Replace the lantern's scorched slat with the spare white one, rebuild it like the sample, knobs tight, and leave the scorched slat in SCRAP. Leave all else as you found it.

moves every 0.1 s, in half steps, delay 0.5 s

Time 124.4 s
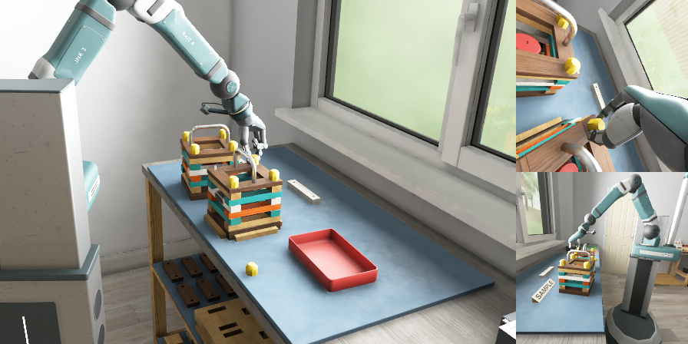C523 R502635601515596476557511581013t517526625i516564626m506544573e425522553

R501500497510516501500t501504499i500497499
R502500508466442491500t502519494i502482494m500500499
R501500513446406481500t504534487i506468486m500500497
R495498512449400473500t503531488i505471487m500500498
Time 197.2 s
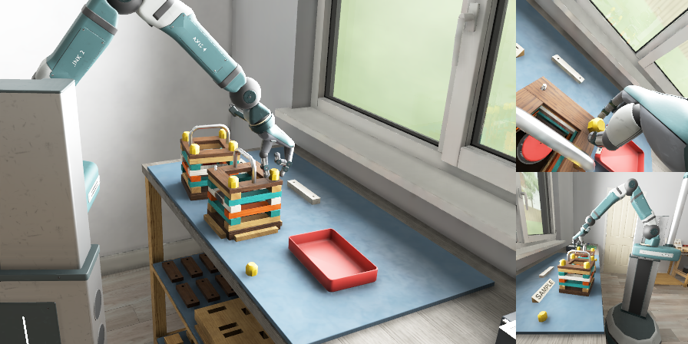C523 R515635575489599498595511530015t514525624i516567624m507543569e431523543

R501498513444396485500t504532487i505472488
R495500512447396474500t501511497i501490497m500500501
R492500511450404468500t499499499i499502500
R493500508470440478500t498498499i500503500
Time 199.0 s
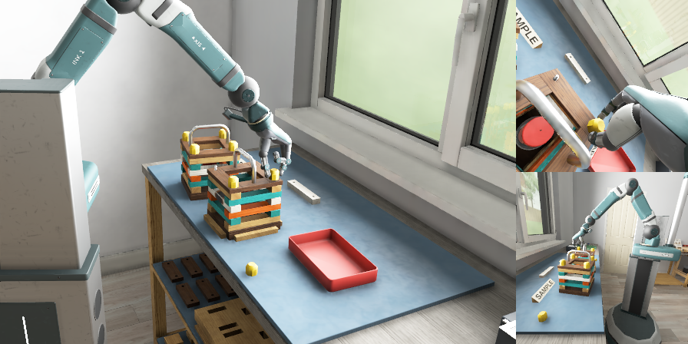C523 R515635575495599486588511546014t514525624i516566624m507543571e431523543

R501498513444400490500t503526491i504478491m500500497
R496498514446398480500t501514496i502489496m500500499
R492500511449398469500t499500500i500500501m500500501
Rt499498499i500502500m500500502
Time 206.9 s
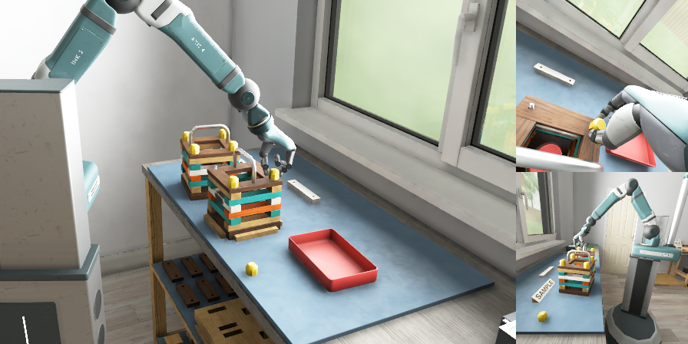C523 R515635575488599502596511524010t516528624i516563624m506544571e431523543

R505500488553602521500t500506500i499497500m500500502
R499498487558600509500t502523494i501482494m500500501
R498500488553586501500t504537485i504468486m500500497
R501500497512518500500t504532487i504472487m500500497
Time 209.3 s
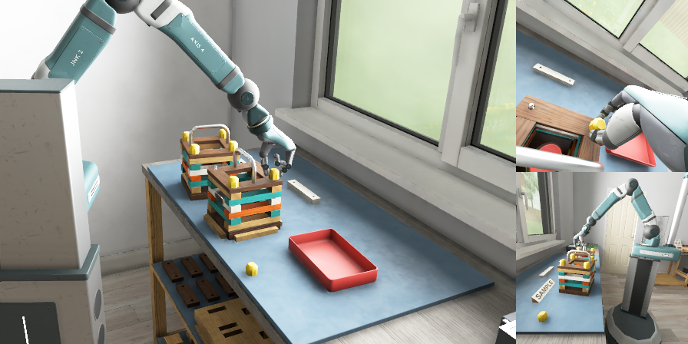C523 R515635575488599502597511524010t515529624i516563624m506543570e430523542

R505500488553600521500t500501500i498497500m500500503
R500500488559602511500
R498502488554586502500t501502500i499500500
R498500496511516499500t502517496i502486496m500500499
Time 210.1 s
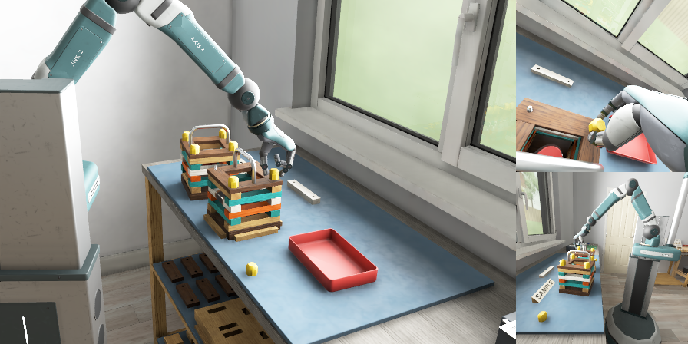C523 R515635575488598517599511504014t514525624i515565626m506543573e430522542

R491500509457412471500t500499500i500503501m500500502
R499498503492482493500t500497500i500505501
R507498496528556521500t499497500
R509500491548592529500
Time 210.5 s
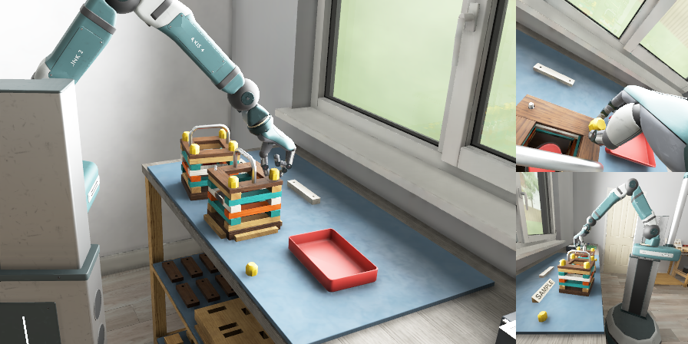C523 R515635575488599502596511524010t515528624i516563625m507543571e430523542

R505500488553602521500t499501500i499495500m500500502
R499500487558602509500
R498502488554586502500t500501500i500494500
R500500496512518500500t501508499i501492498
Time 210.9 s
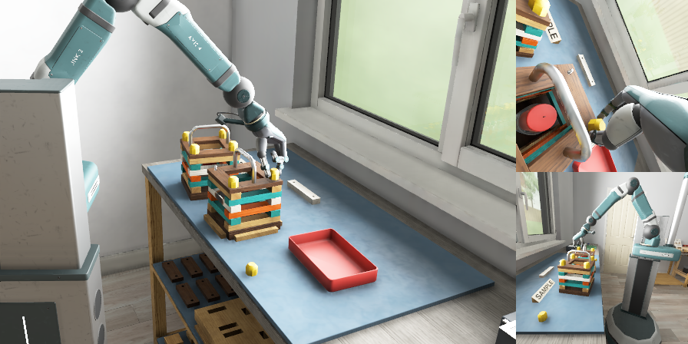C523 R515635576508596475575511565014t516526624i516566625m507543572e429522544

R501498506463444500500t502524493i504477491m500500497
R501498513444406494500t504537484i507464481
R496500514444398485500t503532487i506469485m500500498
R492500511447398474500t500511497i501490497m500500501
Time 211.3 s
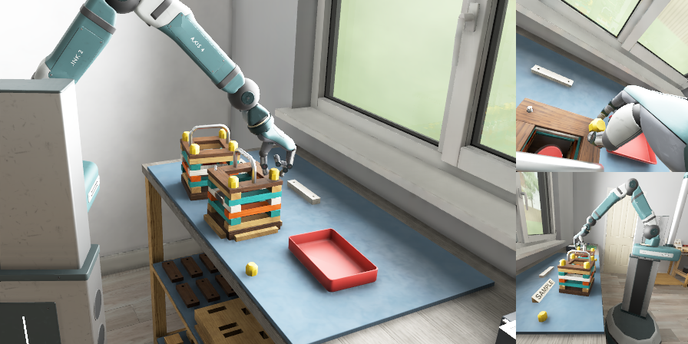C523 R515635575489598517599511504015t515525624i515565626m507543574e430522542

R490500508452406467500t500498500i500503501m500500502
R494500506471442477500t499496500i500505501m500500502
R496500502489480492500t498495500i500506500
R499500503497496499500
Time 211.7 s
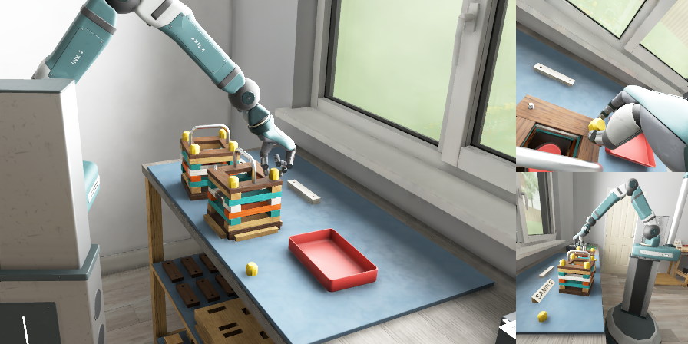C523 R515635575488599502596511524011t516527624i516563625m507543572e431523543

R499500503500500500500t499499500i500504500
R500500500504508503500t500502500
R504498495520542516500t500502500i500501500
R510498492539578529500
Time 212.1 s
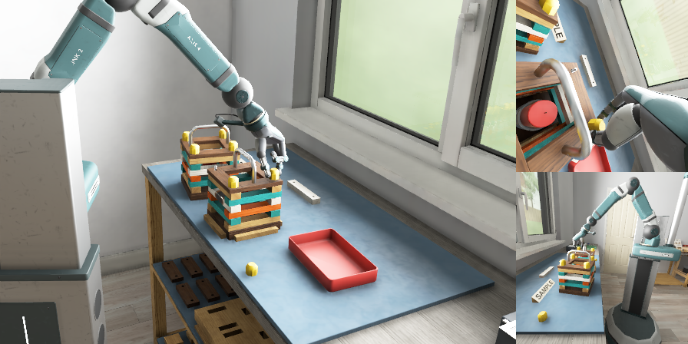C523 R515635576517594470567512574015t517525624i515565626m507543574e429522544

R510498490550598529500
R507500487553602521500t500506500i500493500
R501500486558600509500t500504499i500495499
R497500486553586501500t501517496i502483495m500500498
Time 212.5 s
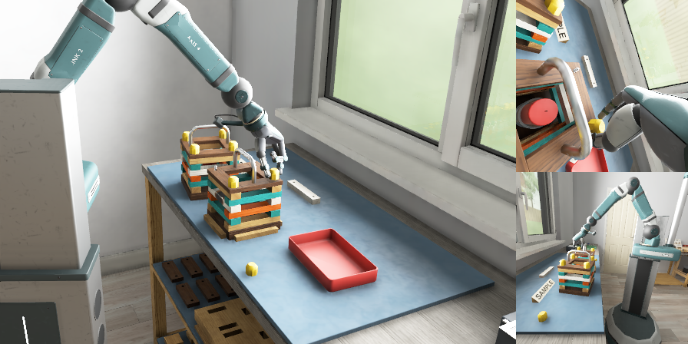C523 R515635576516594470567512573019t516522624i515570626m507543574e429522544

R501500497511518499500t503530489i505472488m500500497
R504498507463444500500t505539482i507464481m500500497
R502498512444406494500m500500497
R498498513444398485500t503531488i506472488
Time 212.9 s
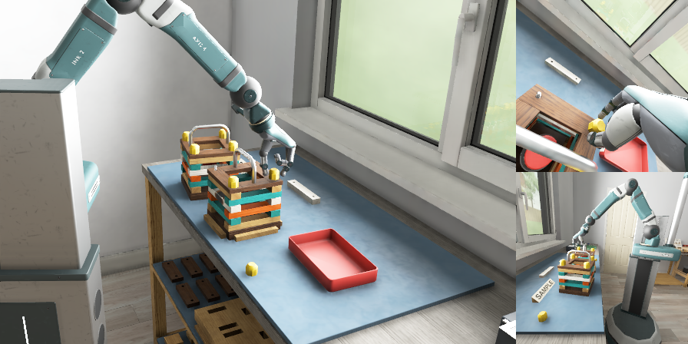C523 R515635575487599504597512521017t516524624i515569626m507543574e431523542

R493498513447396474500t500511497i502490497m500500501
R492500511456412469500t499498500i500501500
R499500503492480493500t498498500i500503500
R507498496528556521500
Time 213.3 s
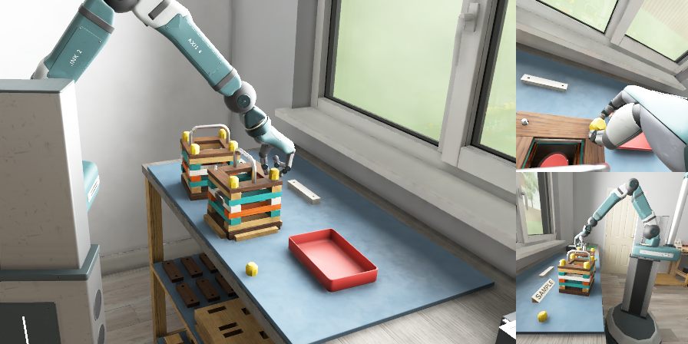C523 R515635575488598515599511507010t516528624i515563624m507544571e430522542

R510498490548592529500i500501500
R505498488553600521500i500497501m499500503
R499500487558602509500t500508499i500497500m499500502
R498502488554586502500t502524493i503481494m500500499
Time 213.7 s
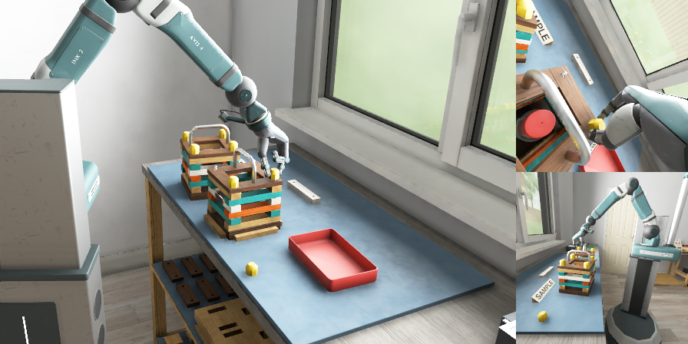C523 R515635576510596474573511567012t517527624i515564624m507544571e429522544

R500502496512518500500t504538484i506468484m500500497
R504498507465444499500t506540481i507464481m500500497
R502498512444406494500t506541481i507463480m500500497
R499498514444396485500t504532487i505472487
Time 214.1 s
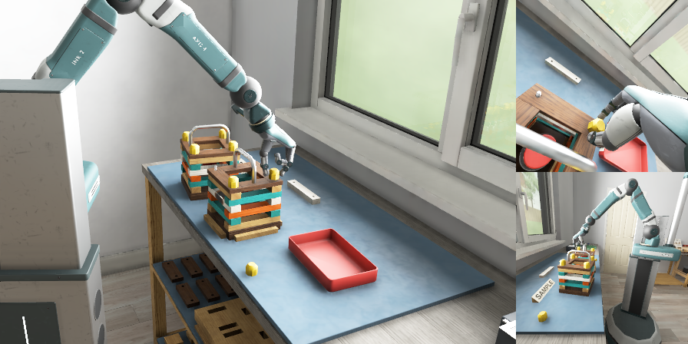C523 R515635575488599504597511522015t515525624i515566625m507544572e430523542

R493500513447396474500t501511497i502490497m500500501
R492500511456412469500t499499500i500501500
R499500503490480494500t499498499i499503500
R507498496528556521500
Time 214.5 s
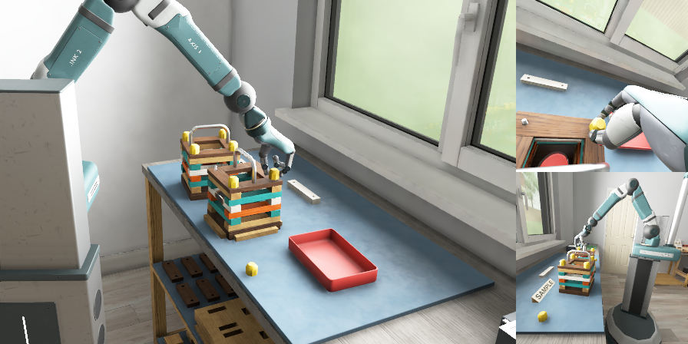C523 R515635575488598515599511507010t515529624i515564624m506544571e430522542

R509498491548594529500i500501500
R505500488553602521500t500500501i500497501m500500503
R500500488558600509500t500506500i500497500
R498502488553586501500t502522494i503481494m499500500
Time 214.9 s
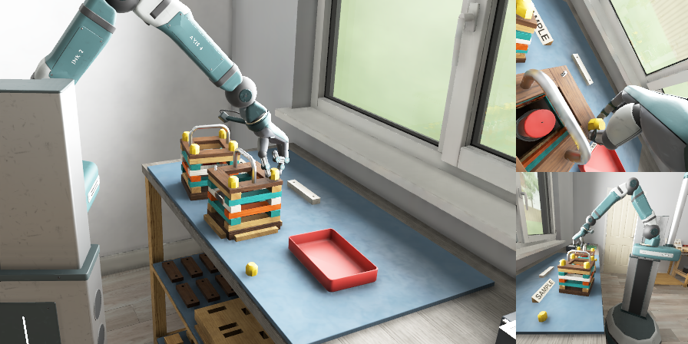C523 R515635576510596474573511567012t516527624i516564624m506544571e429522544

R500500496512518500500t504535486i505470486m500500497
R504498507463444500500t504534486i505469485
R502498512444406494500t504535485i505466484m500500497
R498498513444398485500t503529489i503473489m500500498
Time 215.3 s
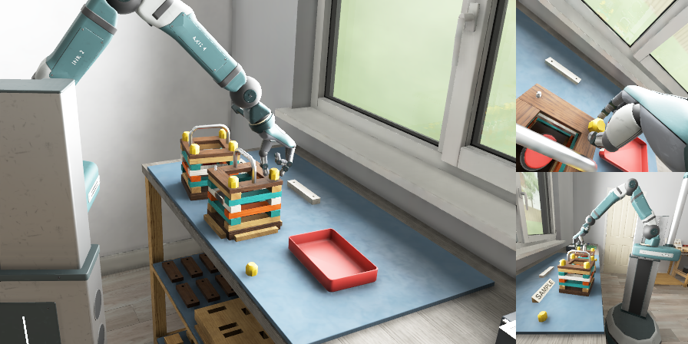C523 R515635575487599504597512521015t515525624i516566625m506544572e430523542

R494500510447396474500t501511497i501491497m500500501
R491500509456410469500t500499500i499502500
R497500504490480494500t500498500i497504500
R509498495528556521500i499502500
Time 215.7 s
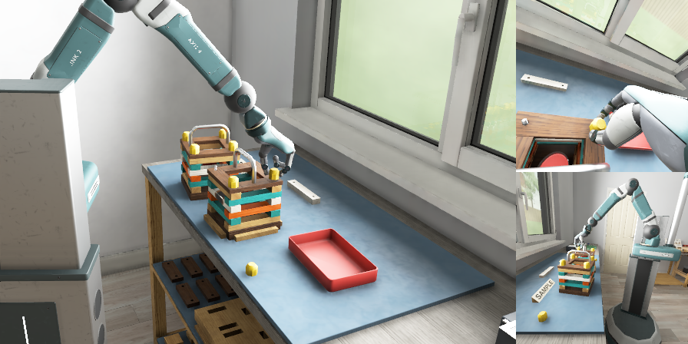C523 R515635575488598515599511507010t515528624i517563624m506544571e430522542

R510500490548594529500
R505500488553602521500t500502500i498498501m500500503
R500500488558602509500t501509498i499497499
R498500488554586502500t503525493i502481494m500500499
